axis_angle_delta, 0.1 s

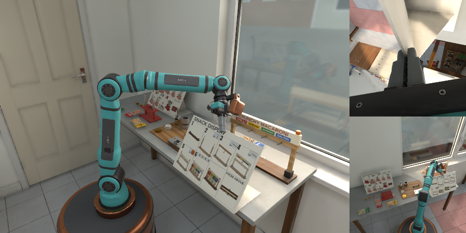R 599 -353 260, -24 -61 -75, 82 29 -50, 2. Base. Camera 98 -1203 779, 27 87 -42, 95 -31 -2

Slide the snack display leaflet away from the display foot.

position: -1.2 -0.4 0.1; rotation: 0.87 0.25 -0.43 0.1; gripper: 0.0
base: 0.0 0.0 0.0
